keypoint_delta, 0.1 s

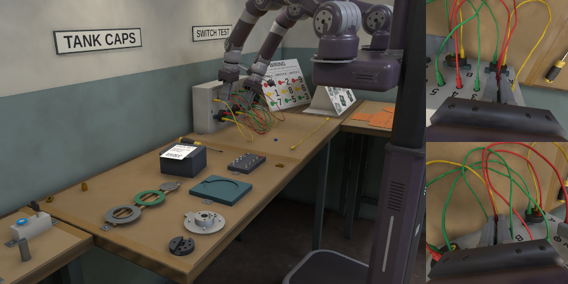R 146 374 1592, -34 91 -22, -49 -37 -79, 9. L 52 311 1505, -14 99 9, -53 0 -85, 9. Base. Camera 468, -1 32 95, 100 2 0

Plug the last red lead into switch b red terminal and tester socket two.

R494500506497496491506503505 L496501505504499508494499492 B500500500
